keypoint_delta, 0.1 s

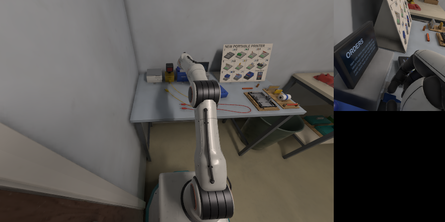R 253 537 872, 0 90 44, 100 -1 1, 3, tips 16 50 154, 25 85 158, 9 64 89, -15 61 79, -32 59 72. Base. Camera 562, 0 73 68, 100 0 0

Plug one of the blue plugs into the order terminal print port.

R500502480495499499504499499t504496500i499503500m500499508r500499502l500499502
